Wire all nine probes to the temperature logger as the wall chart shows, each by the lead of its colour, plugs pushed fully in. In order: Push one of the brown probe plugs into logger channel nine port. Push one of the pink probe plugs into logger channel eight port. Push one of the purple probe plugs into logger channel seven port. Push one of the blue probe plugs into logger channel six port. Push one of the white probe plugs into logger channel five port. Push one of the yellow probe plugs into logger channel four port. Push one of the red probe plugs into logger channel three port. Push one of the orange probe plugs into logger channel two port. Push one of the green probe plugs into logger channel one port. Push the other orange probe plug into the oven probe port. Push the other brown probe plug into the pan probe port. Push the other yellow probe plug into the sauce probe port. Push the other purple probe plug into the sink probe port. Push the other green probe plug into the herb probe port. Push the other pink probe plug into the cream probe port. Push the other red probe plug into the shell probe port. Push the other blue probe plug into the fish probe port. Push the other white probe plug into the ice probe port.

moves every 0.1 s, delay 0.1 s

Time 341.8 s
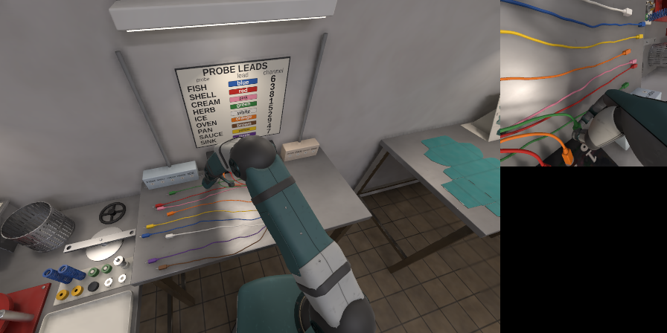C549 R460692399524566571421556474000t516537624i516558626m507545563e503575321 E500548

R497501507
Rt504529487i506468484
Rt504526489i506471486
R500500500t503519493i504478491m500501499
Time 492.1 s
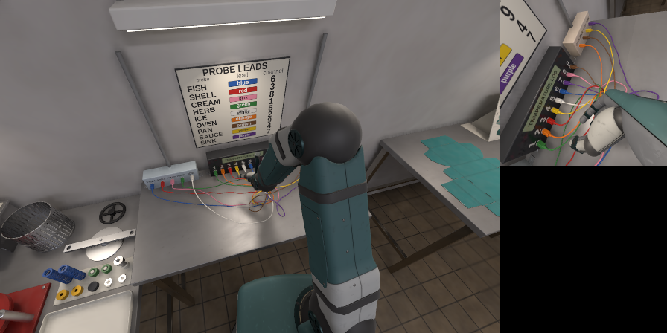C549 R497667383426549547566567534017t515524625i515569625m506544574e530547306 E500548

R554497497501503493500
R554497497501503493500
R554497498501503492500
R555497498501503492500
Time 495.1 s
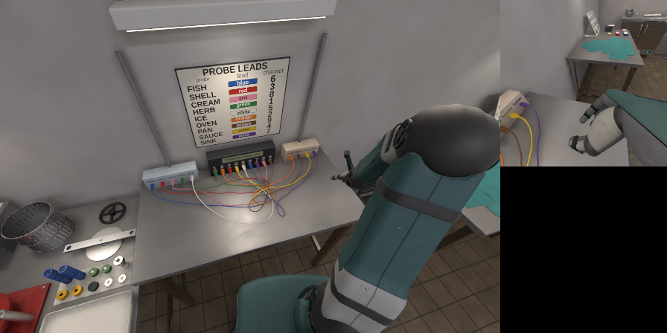C549 R593663379463576554593532519017t515524625i515569625m506544574e563543297 E500548

hold
hold
hold
hold
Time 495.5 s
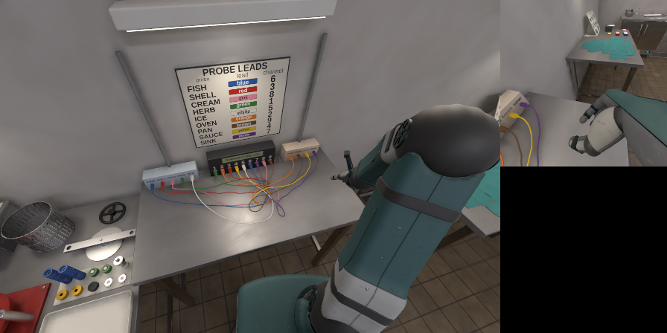C549 R593663379463576554593532519017t515524625i515569625m506544574e563543297 E500548

done
